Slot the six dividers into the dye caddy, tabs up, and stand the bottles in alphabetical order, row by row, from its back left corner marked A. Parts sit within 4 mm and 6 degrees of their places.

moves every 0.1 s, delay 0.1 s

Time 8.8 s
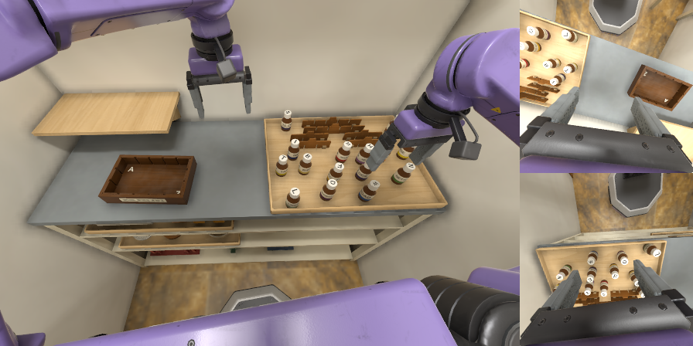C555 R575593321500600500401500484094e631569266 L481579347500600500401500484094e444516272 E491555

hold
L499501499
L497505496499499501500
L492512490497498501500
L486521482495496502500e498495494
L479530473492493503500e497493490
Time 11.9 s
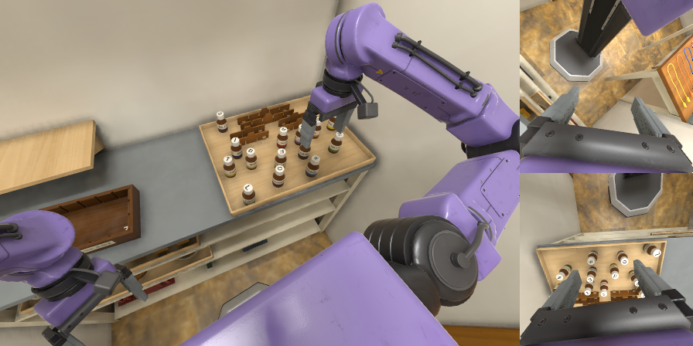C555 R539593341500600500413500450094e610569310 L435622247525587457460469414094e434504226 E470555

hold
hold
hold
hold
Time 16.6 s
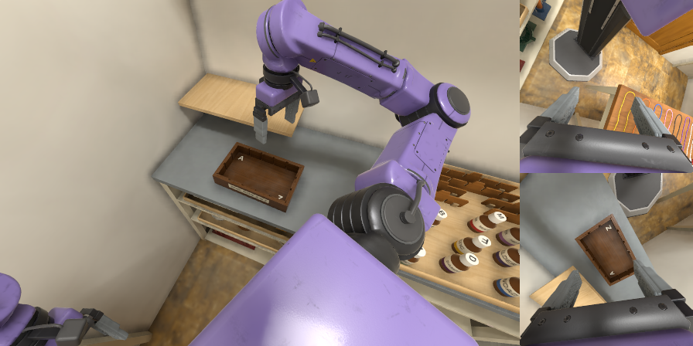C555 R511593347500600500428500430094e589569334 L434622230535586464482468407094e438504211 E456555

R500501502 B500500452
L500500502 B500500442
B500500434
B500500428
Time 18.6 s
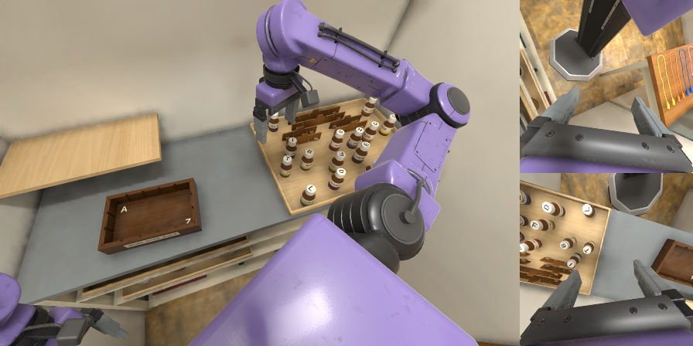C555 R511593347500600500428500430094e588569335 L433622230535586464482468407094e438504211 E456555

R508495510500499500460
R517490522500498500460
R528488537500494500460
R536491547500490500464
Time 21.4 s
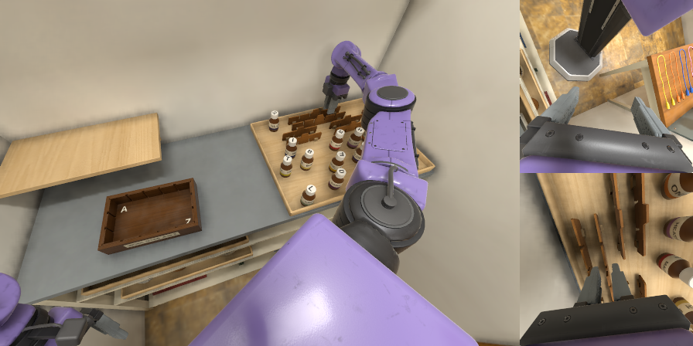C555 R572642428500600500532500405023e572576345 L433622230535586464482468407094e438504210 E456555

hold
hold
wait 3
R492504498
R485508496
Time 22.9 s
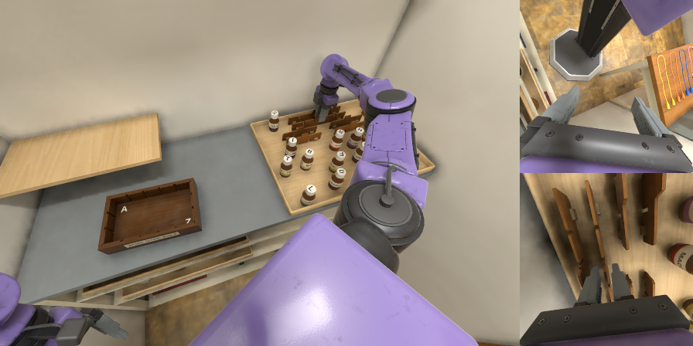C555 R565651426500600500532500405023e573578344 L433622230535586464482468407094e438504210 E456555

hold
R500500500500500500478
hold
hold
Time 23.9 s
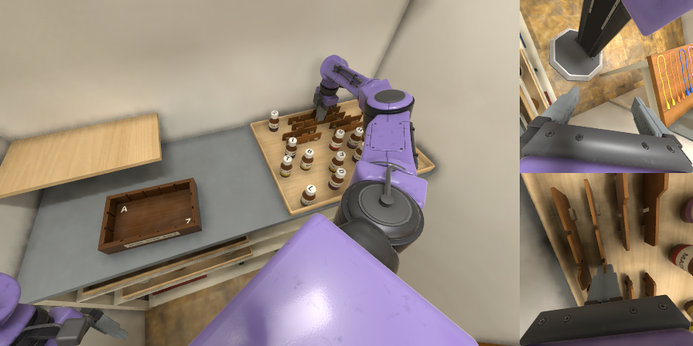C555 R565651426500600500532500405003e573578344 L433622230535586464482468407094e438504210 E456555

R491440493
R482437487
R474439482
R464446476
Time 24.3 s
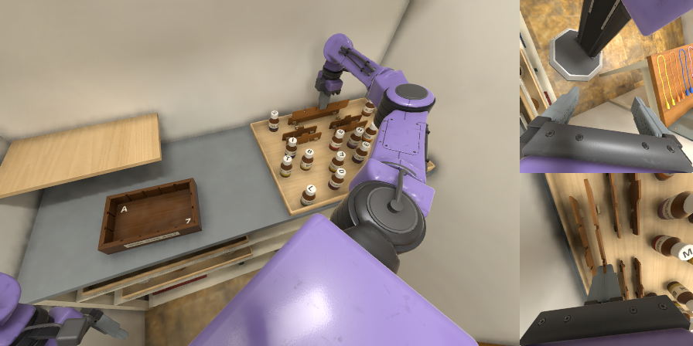C555 R562632424500600501532501405003e578573341 L433622230535586464482468407094e438504211 E456555

R457454471
R451463466
R447470463499501500500
R445477461
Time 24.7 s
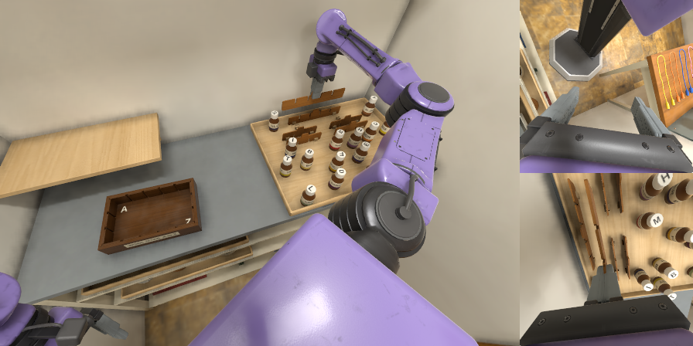C555 R551617416500600501532501405003e583570338 L433622230535586464482468407094e438504210 E456555

R443483460
R441488460e494499506
R440491459499501500500e489498507
R440495459e486498509
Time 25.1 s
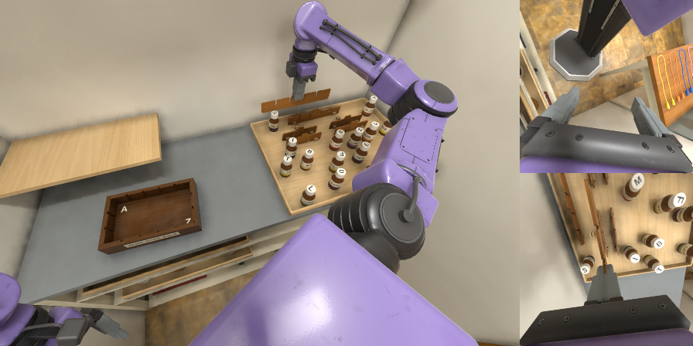C555 R530608402500600501531501405003e583569338 L433622230535586464482468407094e438504210 E456555

R440497459e483495510
R440499458e479495512
R440499458e475493513
R441500458499501501500e471494514
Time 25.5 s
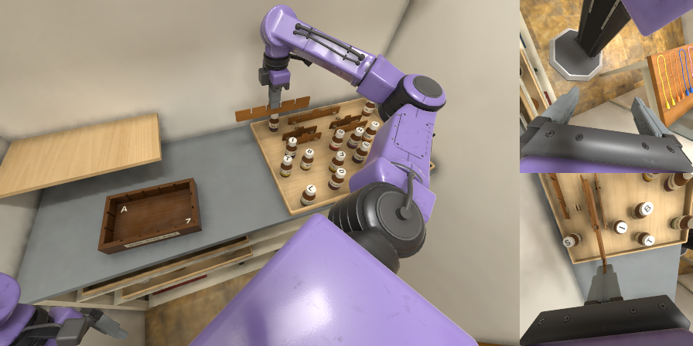C555 R512607390501600501531501405003e578568342 L433622230535586464482468407094e438504210 E456555

R441500459
R441500459
R441500459
R441500459500501500500e457490511
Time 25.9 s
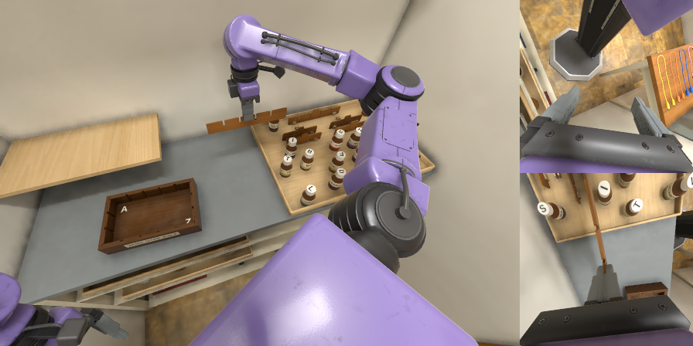C555 R489607374500600500530500405003e567566346 L433622230535586464482468407094e438504210 E456555

R441500459e452493510
R441500459
R441501459
R442503460
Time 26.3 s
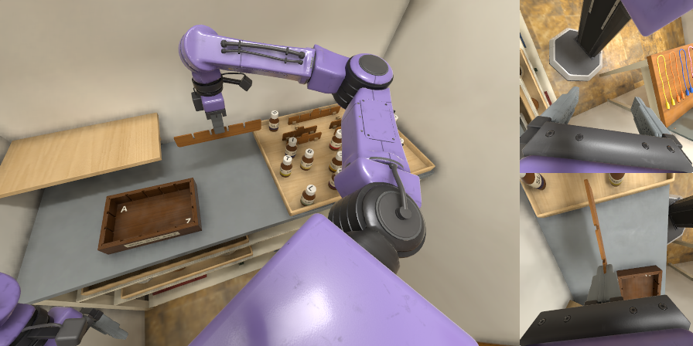C555 R469607360501600500529500404003e551562350 L433621230535586464482468407094e438504210 E456555

R442504460500501501500e444493497
R442506460e444497494
R442509460e443502491
R442513461
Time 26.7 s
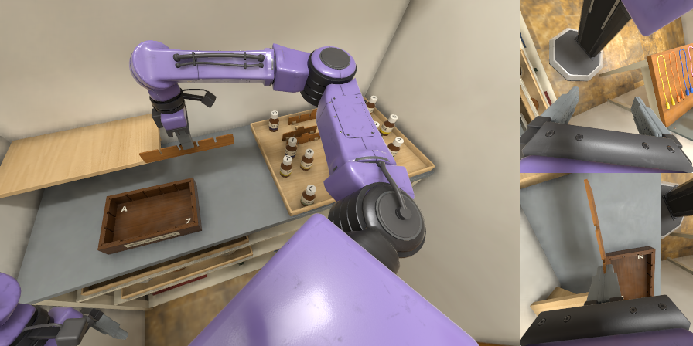C555 R451608348501600500528500404003e532559349 L433622230535586464482468407094e438504210 E456555

R443518461
R445525463500501501500e447510480
R449531465e449516478
R457541470e456522479
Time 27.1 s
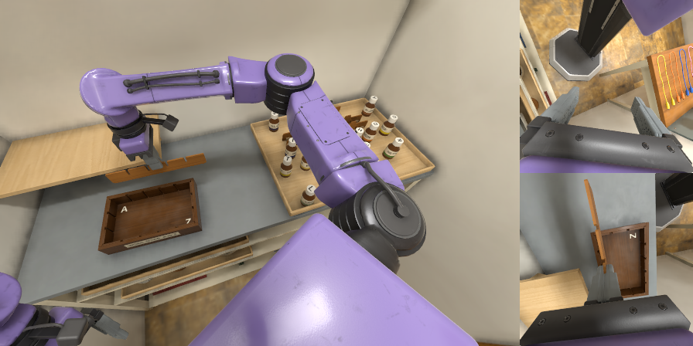C555 R429614332501600500528500404003e512561344 L433622230535586464482468407094e438504211 E456555

R466548476e466527482
R478547485
R488541492
R496528498
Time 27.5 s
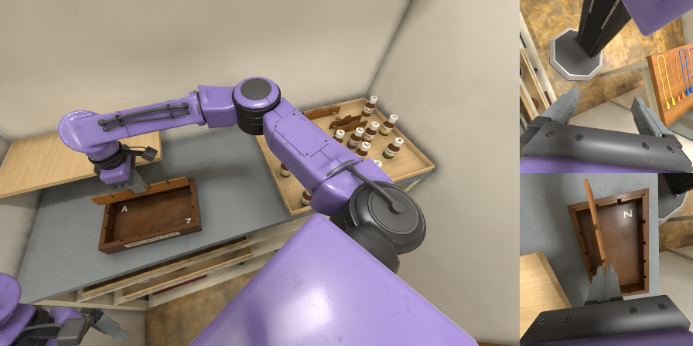C555 R417629323501600500527500404003e499569337 L433622230535586464482468407094e438504211 E456555

R499518500
R500509501
hold
hold
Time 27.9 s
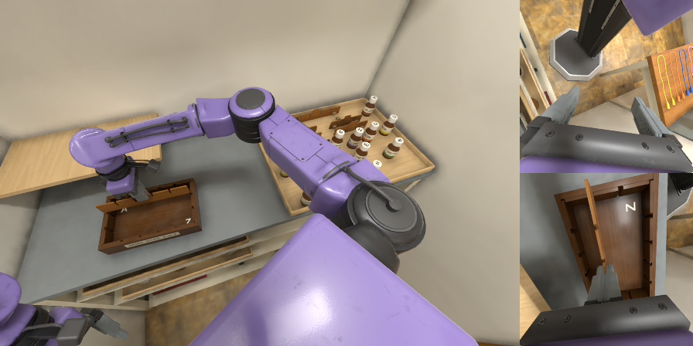C555 R415637322500600500527500404003e497572336 L433622230535586464482468407094e438504211 E456555

hold
hold
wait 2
R500500501499500503500
R501502502498500505500
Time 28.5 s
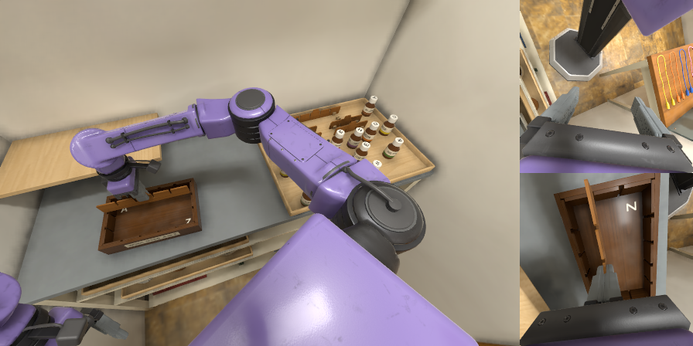C555 R415637323500600500527500404003e497572336 L433622230535586464482468407094e438504211 E456555

R501507502498500505500
R501512501e507510504
R502511500
R502507500
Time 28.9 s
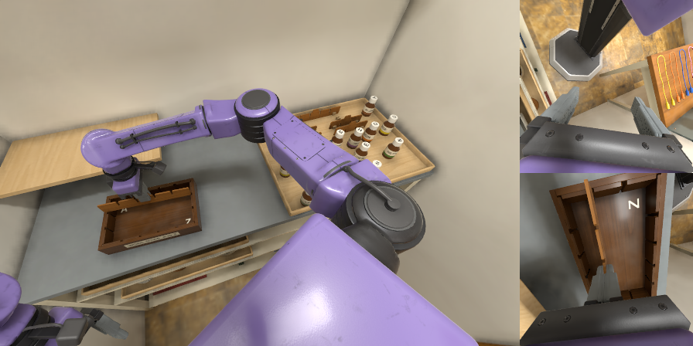C555 R415640323495600498527499404003e500574338 L433622230535586464482468407094e438504211 E456555

R502503501501501499500
R501503500501501498500
R500504500501500496500
R500505500501500496500
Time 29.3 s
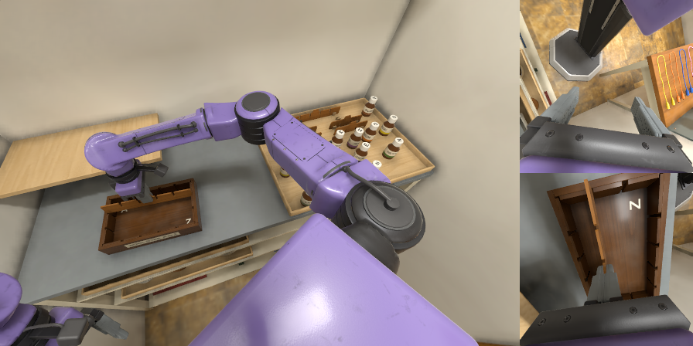C555 R416641323496600499527500404003e500576338 L433622230535586464482468407094e438504211 E456555

R499507500501500497500
R499510500
R499514500
R500518499
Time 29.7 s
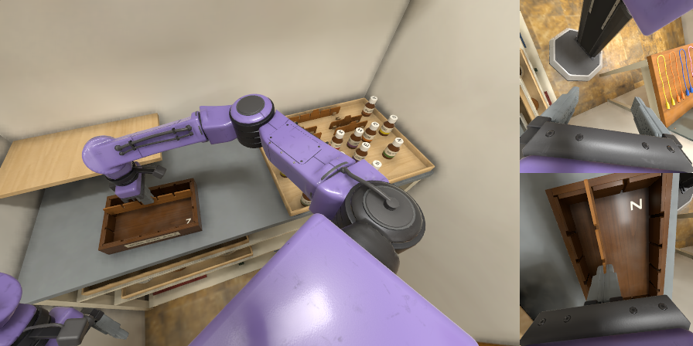C555 R416644324500600500527500404003e498576336 L433622230535586464482468407094e438504211 E456555

R500517499
R500514500e500510499
R500508500
hold
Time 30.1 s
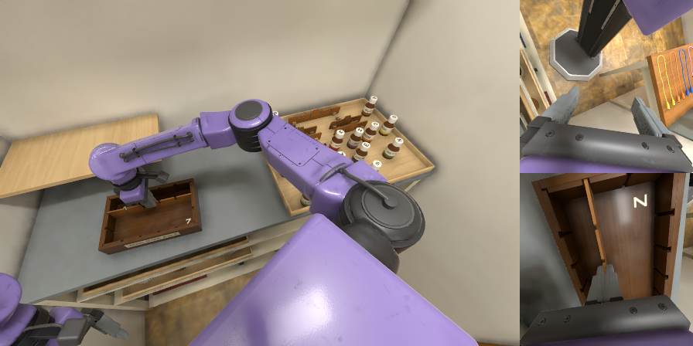C555 R415650323500600500527500404003e497579336 L433622230535586464482468407094e438504211 E456555

hold
R500501500500500500512
hold
hold
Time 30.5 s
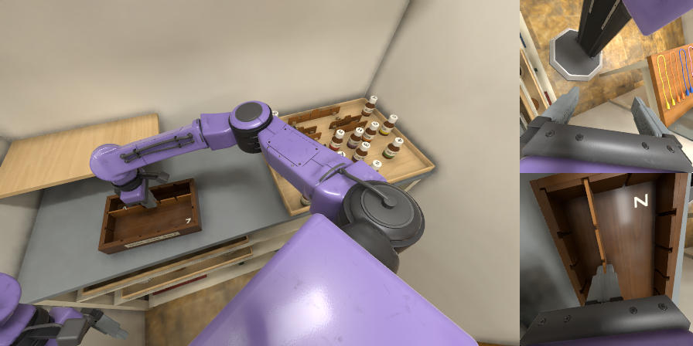C555 R415650323500600500527500404015e497580336 L433622230535586464482468407094e438504211 E456555

hold
R500497500
R500485500
R503472502
R517467513e519482515
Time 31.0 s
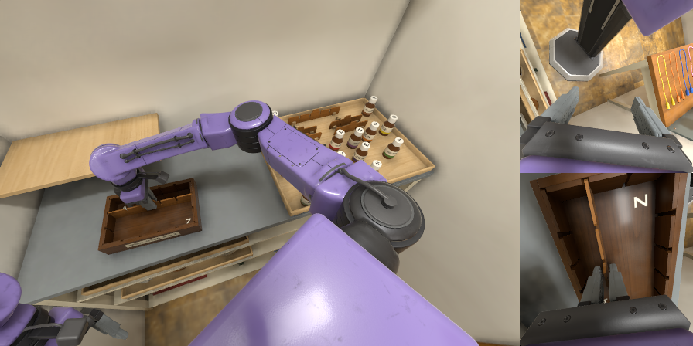C555 R415649323500600500527500404015e497579336 L433622230535586464482468407094e438504211 E456555

R533470525500500499500e534484523
R547479536500500498500e546489527
R554485540500499497507e549491525
R557492542501499496500e552493522
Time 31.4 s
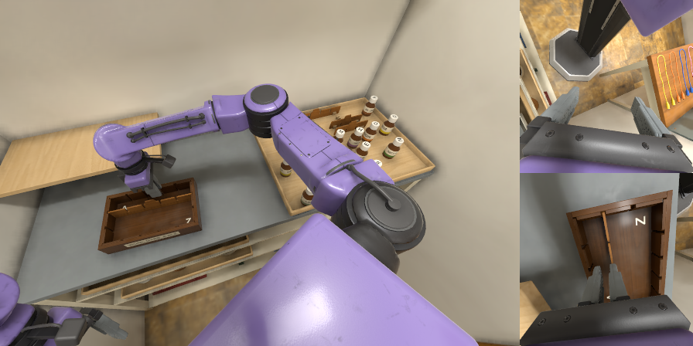C555 R424638330500600500527500404015e507573342 L433621230535586464482468407094e438504210 E456555

R557495542501499496500e551495518
R557497542501500495500e550496514
R558498543501500495500e550499511
R558498543501499495500e547497507
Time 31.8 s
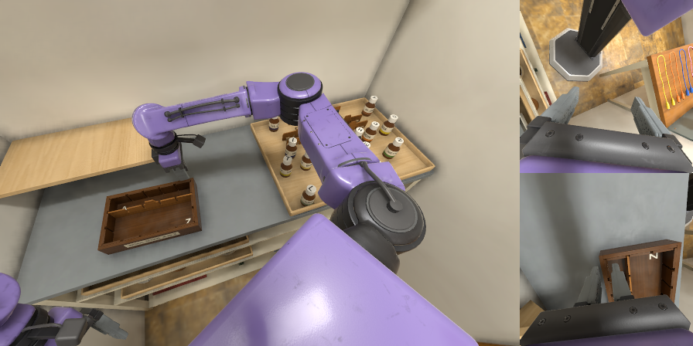C555 R441636343503600501528500404022e525571349 L433622230535586464482468407094e438504210 E456555

R558499543501499495500e546499504 Le500500500
R557500543501499494500e543501502
R558500543501499494500e542502500
R558501543501499495500e541501497 Le500500501
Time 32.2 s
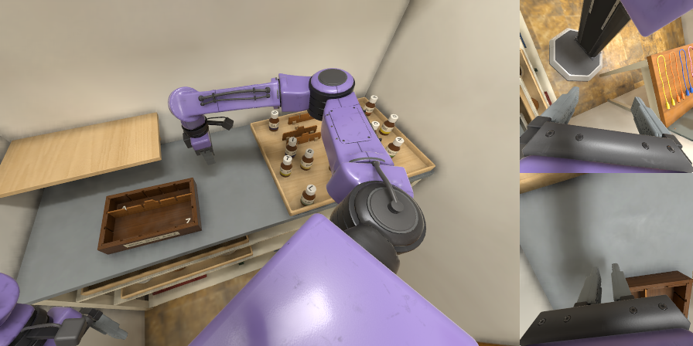C555 R460635357508600503528500404022e541571351 L433621230535586464482468407094e438504210 E456555

R558501543501499495500e539502496
R558500543502499495500
R557500542502500495500
R557500542502500495500
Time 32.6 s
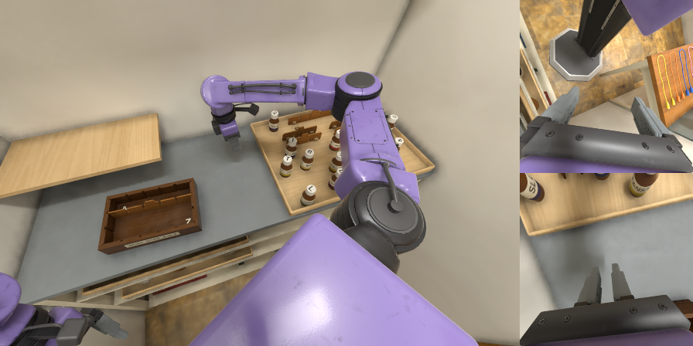C555 R482635374514599504530500404022e555572350 L433622230535586464482468407094e438504210 E456555

R557500542501500495500
R557500543501499495500e525504493
R557500543502499495500e522505493
R557500543502499495500
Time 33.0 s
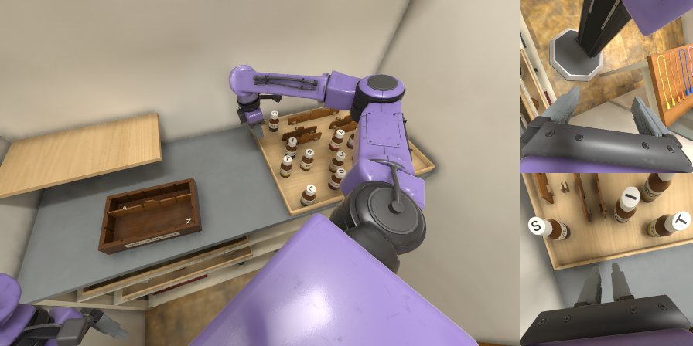C555 R502636389519598506530500405022e565572347 L433622230535586464482468407094e438504211 E456555

R557500542502499496500
R556500542502499496500
R556500542502499496500
R556501542502499495500
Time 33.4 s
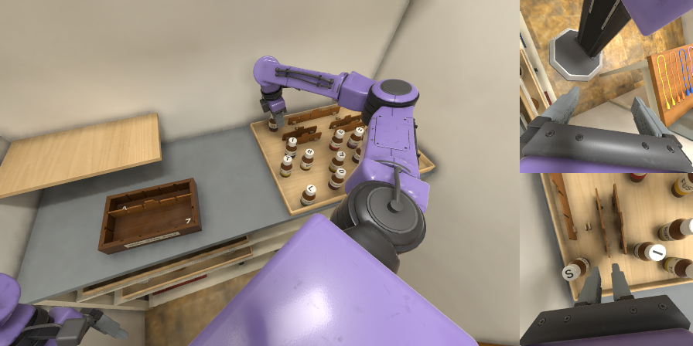C555 R522636404524597508531500405022e571573345 L433622230535586464482468407094e438504210 E456555

R557501543502499495500
R557502543502499495500
R556503542e493506503 Le500500500
R554504541502500497500
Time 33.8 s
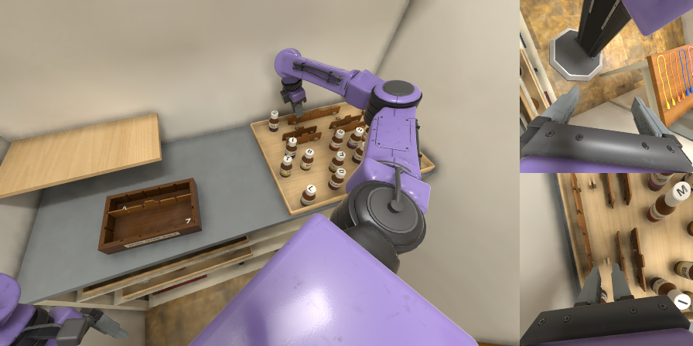C555 R541636418529595509532499405022e572573345 L433622230535586464482468407094e438504210 E456555

R551506539
R541509532502500498500
R530511524
R516511514
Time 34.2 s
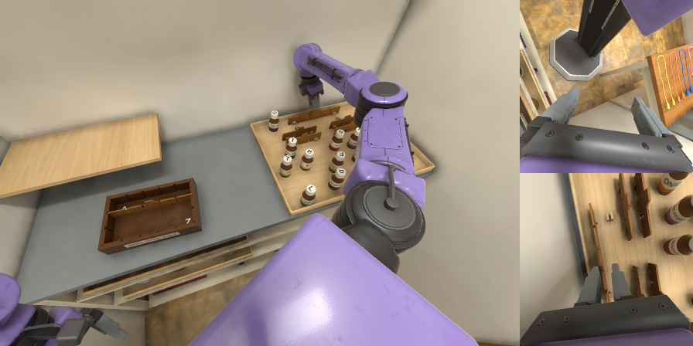C555 R559638432532594510532499405022e566575347 L433622230535587464482468407094e438504210 E456555

R507510507
hold
hold
hold
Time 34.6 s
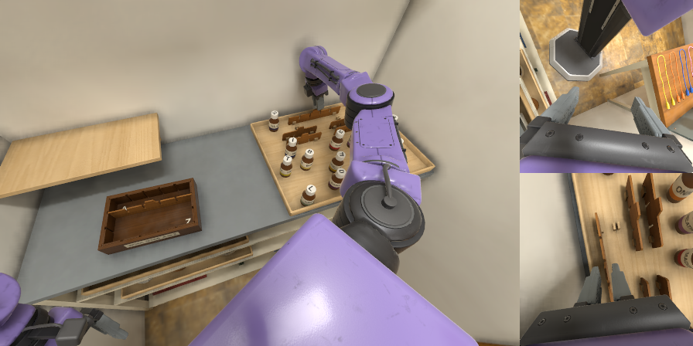C555 R564642435532594510532500405022e562577348 L433622230535586464482468407094e438504210 E456555

R499500500
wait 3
R498508500500499500500
R496515501
R497521501
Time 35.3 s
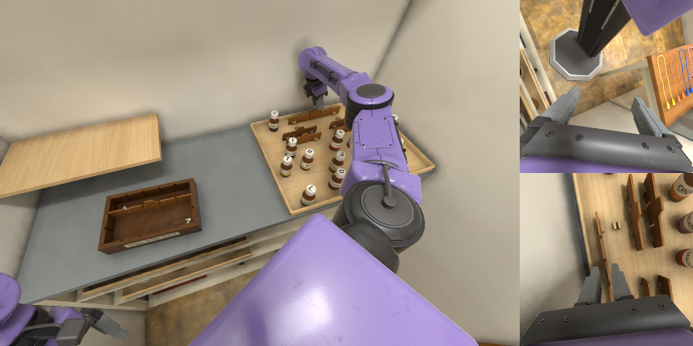C555 R563642435532594511532500405022e562577348 L433622230535586464482468407094e438504210 E456555

R498521501
R499516500
R500511499
hold
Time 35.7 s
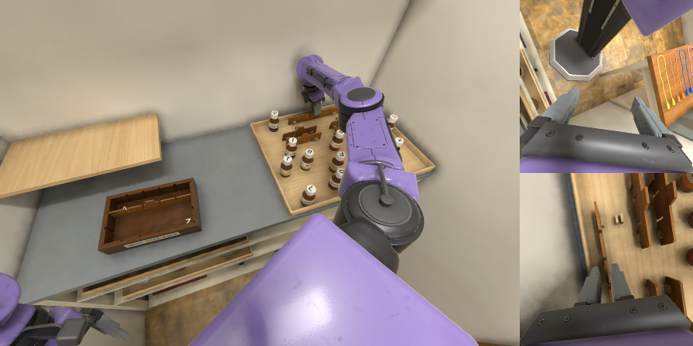C555 R562649436532594511533500406022e559580349 L433622230535586464482468407094e438504210 E456555

hold
hold
R500500500500500500478
hold
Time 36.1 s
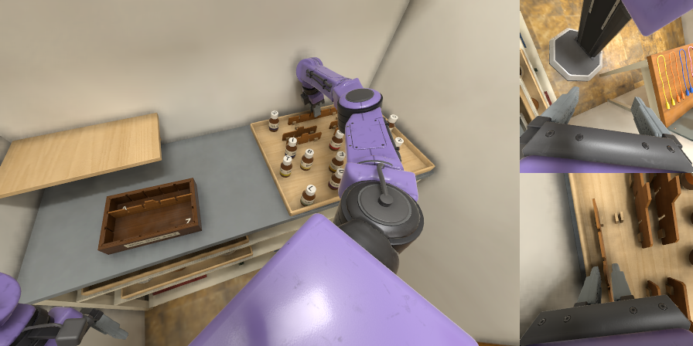C555 R562651435532594511533500406022e559580349 L433622230535586464482468407094e438504210 E456555

hold
R500500500
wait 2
R500486500
R499471499
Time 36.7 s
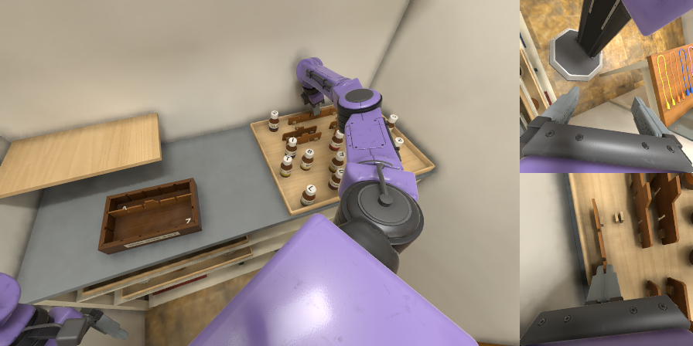C555 R562651436532594511533500406004e559580349 L433622230535586464482468407094e438504210 E456555

R496454496
R490445491e521482494
R480446482
R469454473
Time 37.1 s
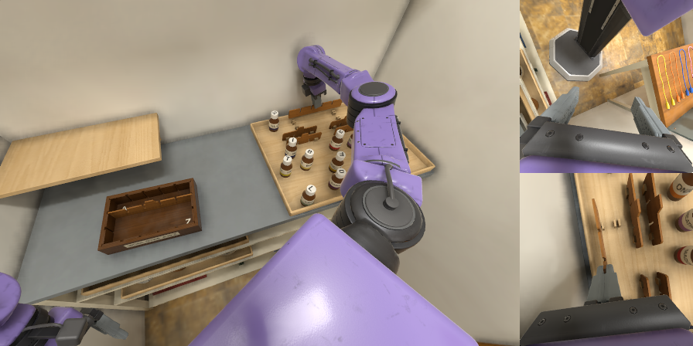C555 R561638434532594511533500406004e564575347 L433622230535586464482468407094e438504210 E456555

R459469464499501500500
R453482459
R450492456
R449497455499501500500
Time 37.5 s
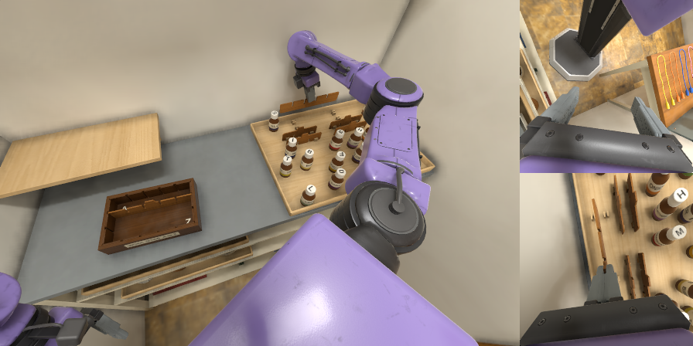C555 R548626424532594512533501405004e572571344 L433622230535586464482468407094e438504211 E456555

R448500454
R448500454499501500500e495500503
R448501454e492501504
R448500455499501500500
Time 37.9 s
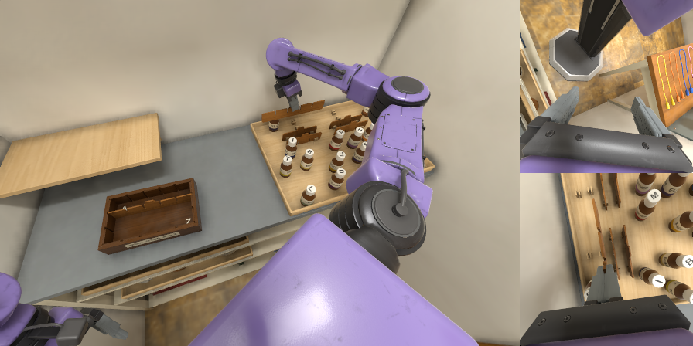C555 R531625409532594512532501405004e574570344 L433622230535586464482468407094e438504211 E456555

R448500455499501500500
R448500454
R447500454499501500500
R448500454
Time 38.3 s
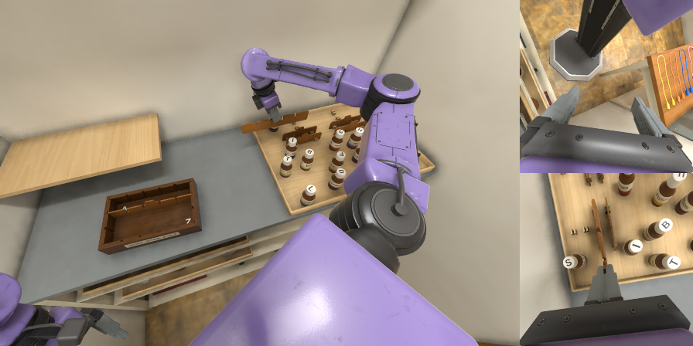C555 R514625393533594511531501405004e569570346 L433622230535586464482468407094e438504211 E456555

R448500454e469495509
R448500454499501500500
R448500454
R448500455
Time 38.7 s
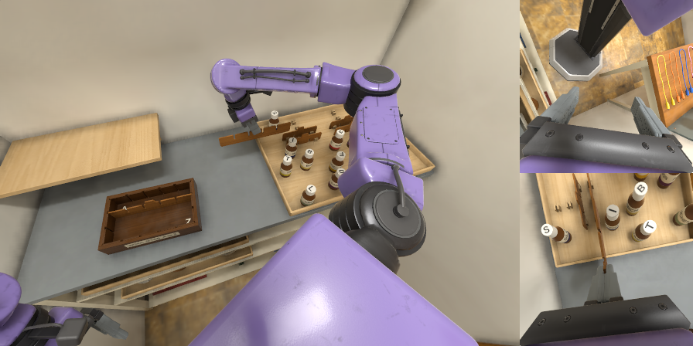C555 R498625380533594511530500405004e558567349 L433622230535586464482468407094e438504211 E456555

R448500455500501501500e455493504
R448500455e454493501
R449500455e453495499
R449500455499501500500e448492495
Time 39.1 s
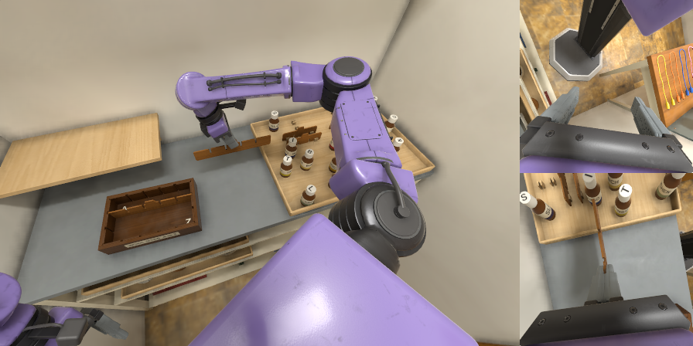C555 R480625364533594510529500404004e543564351 L433622230535586464482468407094e438504211 E456555

R449500455e448494492
R449500455e446494488
R449501455500501501500e447497485
R449501455e446498481
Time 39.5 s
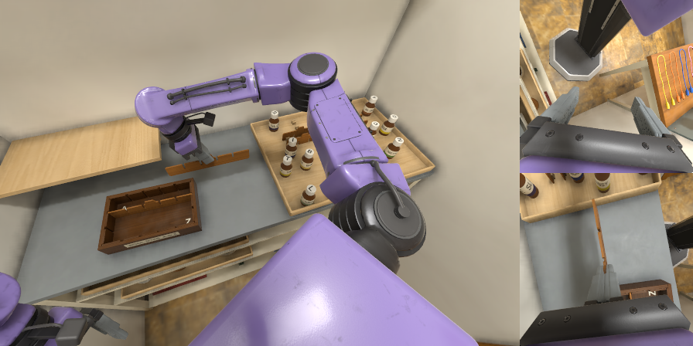C555 R460625347534594509528499404004e525561348 L433621230535586464482468407094e438504210 E456555

R449503456e446500477
R448503456e447503473
R448505456e448506469
R449507455e449510465
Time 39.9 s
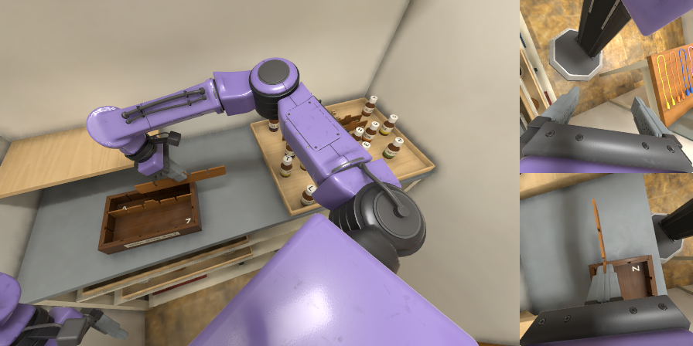C555 R443626332534594509528499404004e506561341 L433622230535586464482468407094e438504210 E456555

R451511457500500501500e451512461
R455514461e456516460
R466519470
R477521480
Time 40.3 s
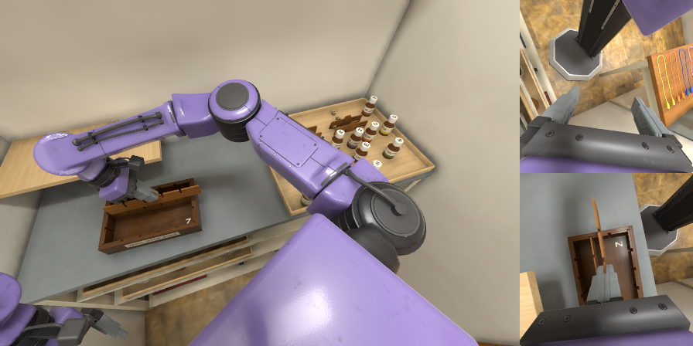C555 R426629317534594509527499404004e489565327 L433622230535586464482468407094e438504211 E456555

R489519491
R495514498
R499508500
hold
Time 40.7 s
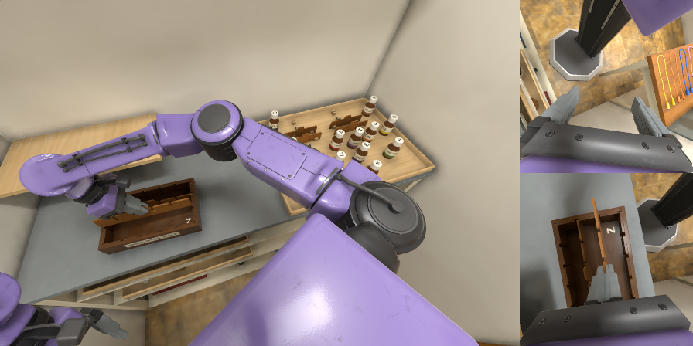C555 R420635311533594509527499404004e483570321 L433622230535586464482468407094e438504211 E456555

hold
hold
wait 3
R500501500500501503500
R500502500499501505500
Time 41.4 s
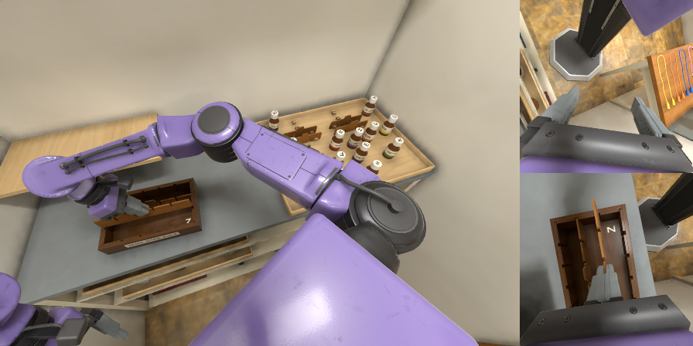C555 R420636311533594509527500404004e483570321 L433622230535586464482468407094e438504210 E456555

R500507500499501505500
R500512500
R501511501
R502507501
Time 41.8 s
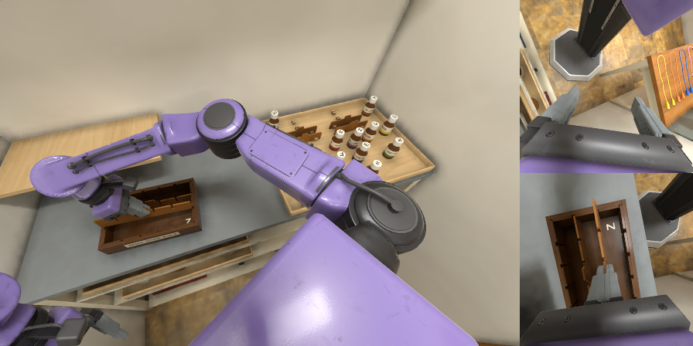C555 R419638311528596508526500404004e485571324 L433622230535586464482468407094e438504210 E456555

R502503501500500499500
R501503500501500497500
R500504500501500496500
R500505500501500496500
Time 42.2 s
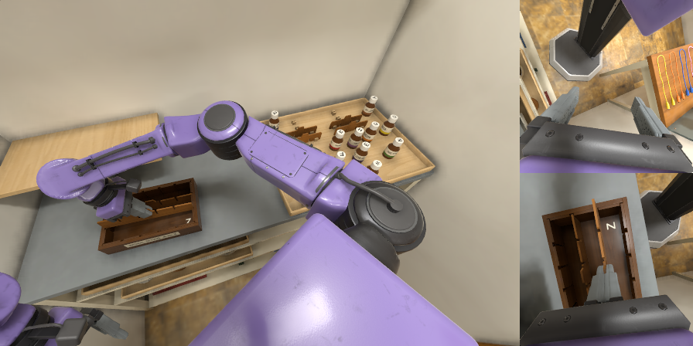C555 R420640312529595508526500404004e485572324 L433622230535586464482468407094e438504211 E456555

R500507500
R500510499501500499500
R500514500
R500518500e498514497
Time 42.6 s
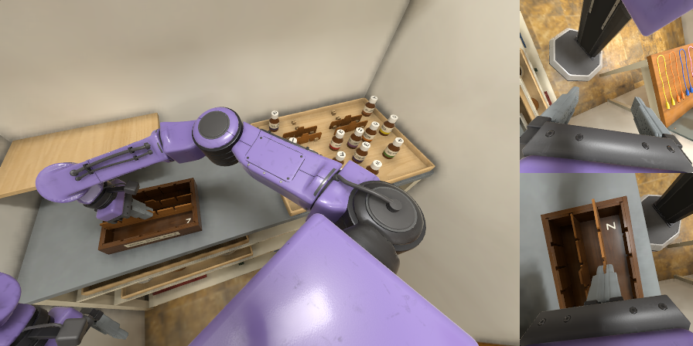C555 R420643312532594509526500404004e483573321 L433622230535586464482468407094e438504211 E456555

R500517500
R500514500
hold
hold
